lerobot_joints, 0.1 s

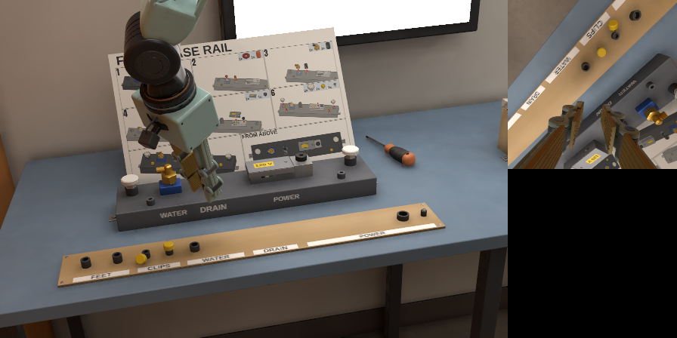R joints 42 44 101 -43 36 138, 559 -653 133, -17 -37 -91, 60 -78 21, 34. Torso joints 152. Base. Camera 604 395 677, -12 -89 -45, -98 17 -6
{"j1.pos": 41.9, "j2.pos": 43.6, "j3.pos": 101.1, "j4.pos": -42.5, "j5.pos": 35.5, "j6.pos": 138.0, "grip.pos": 19, "t1.pos": 152.1, "forward.pos": 0.0, "left.pos": 0.0, "turn_left.pos": 0.0}

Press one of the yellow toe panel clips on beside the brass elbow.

{"j1.pos": 36.5, "j2.pos": 45.4, "j3.pos": 98.2, "j4.pos": -45.9, "j5.pos": 39.6, "j6.pos": 133.5, "grip.pos": 19, "t1.pos": 152.1, "forward.pos": -0.2, "left.pos": 0.0, "turn_left.pos": 0.0}
